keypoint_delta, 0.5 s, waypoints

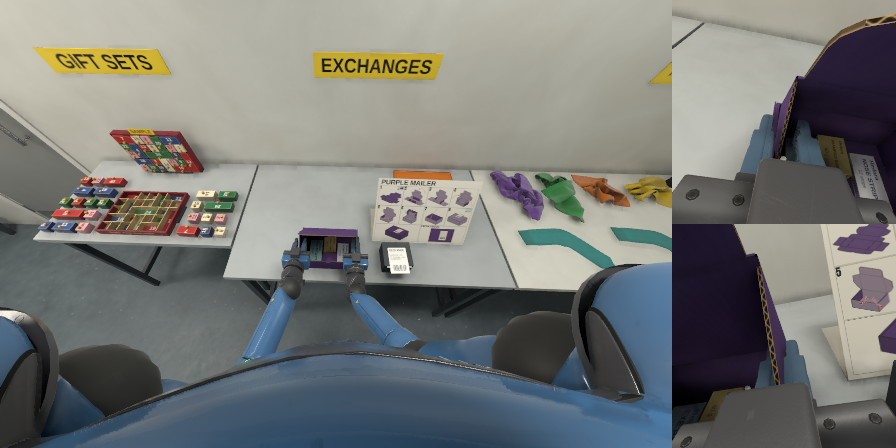R 80 818 453, 4 3 100, 100 0 -4, 7. L -140 786 427, 4 35 94, 100 0 -4, 24. Base. Camera 927, 0 84 55, 100 0 0

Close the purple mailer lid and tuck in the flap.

R500500500506501499494501499 L472419454469532495438491489 B500500500
